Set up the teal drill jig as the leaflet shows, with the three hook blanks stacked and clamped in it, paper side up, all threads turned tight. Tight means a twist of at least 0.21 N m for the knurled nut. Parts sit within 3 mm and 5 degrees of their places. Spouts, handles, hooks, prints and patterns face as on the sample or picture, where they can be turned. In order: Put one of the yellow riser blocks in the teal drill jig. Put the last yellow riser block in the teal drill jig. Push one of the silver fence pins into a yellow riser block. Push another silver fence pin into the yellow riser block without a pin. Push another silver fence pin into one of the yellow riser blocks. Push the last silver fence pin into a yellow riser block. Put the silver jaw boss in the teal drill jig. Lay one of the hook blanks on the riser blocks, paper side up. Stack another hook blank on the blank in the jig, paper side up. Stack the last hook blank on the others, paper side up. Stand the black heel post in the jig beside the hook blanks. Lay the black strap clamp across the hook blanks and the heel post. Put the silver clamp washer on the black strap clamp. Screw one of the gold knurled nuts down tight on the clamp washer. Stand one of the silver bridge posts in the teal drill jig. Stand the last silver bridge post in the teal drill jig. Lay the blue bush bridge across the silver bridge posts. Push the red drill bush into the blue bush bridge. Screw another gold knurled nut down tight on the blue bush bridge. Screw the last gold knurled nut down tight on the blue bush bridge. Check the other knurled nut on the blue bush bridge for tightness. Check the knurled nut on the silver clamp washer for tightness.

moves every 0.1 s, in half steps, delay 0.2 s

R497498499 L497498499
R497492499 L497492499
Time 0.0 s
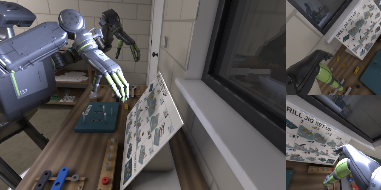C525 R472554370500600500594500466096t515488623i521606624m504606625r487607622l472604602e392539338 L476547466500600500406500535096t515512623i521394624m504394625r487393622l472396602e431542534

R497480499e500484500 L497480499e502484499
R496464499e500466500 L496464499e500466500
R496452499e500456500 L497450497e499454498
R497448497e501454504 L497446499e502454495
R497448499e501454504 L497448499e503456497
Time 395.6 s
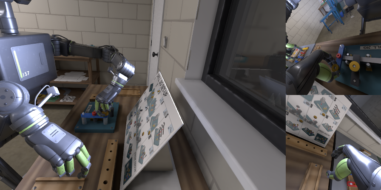C525 R454589325500600500598500479051t515514624i524579625m506579625r490541566l479539559e360529302 L458598408501600500581500559020t523472624i523435625m506438624r490457556l478458551e450549489

hold
Lt487473489m500512495
hold
L501498496501502497500t490476491i498508498
Lt494489497i499504499m500507498
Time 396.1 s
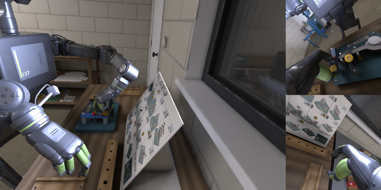C525 R454589326500600500598500479051t515514624i524579625m506579625r490541566l479539559e360529302 L458598410499600500597501526017t522469624i524439624m506435625r490457556l478458551e449548478

Lt500501500i500500499m500500501
Lt500502500i500498500m500498500
Lt499504500i500496500m500495500
L499498498t495505500i500494501m500494500r500502502l500501502
Lt492505500i499494500r500501504l500501503
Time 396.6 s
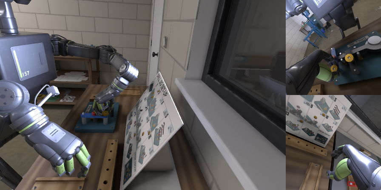C525 R454589325500600500598500479051t515514624i524579625m506579625r490541566l479539559e360529302 L458598409499600500597501525021t525472624i525437624m506434626r490457556l478458551e449547478

Lt491504500r500503504l501503504
Lt495501500r500501505l501501505
hold
Lm500501500r500500504l500500503
Li500500501
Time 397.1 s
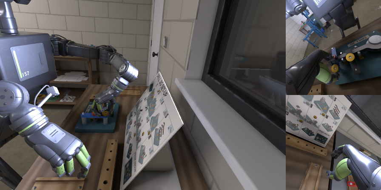C525 R454589325500600500598500479051t515514624i524579625m506579625r490541566l479539559e360529302 L458598408500600500597500525034t515478624i524429625m506428626r490460561l479461555e450547477

Ll500500502
L499492503r500500502l500500501
L499484503
L504472511500498500500
L512462523500496500500
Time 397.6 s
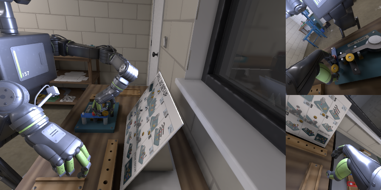C525 R454589325500600500598500479051t515514624i524579625m506579625r490541566l479539559e360529302 L458598409500600500597500525033t515478624i524429626m506429625r491460565l479461559e450547477

L524466534499486498500
L531478542500472500500
L533490546500464500500
L530494545498462501500e502494554
L528496539498464501500
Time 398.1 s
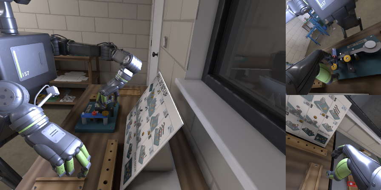C525 R454589325500600500598500479051t515514624i524579625m506579625r490541566l479539559e360529302 L463591415500600501594499535033t515478624i524429626m506429625r491460566l478461559e450544484

L527496537500464500500
L527496537500462500500
L526498538500462500500
L526500538499462498500
L525500536499462498500
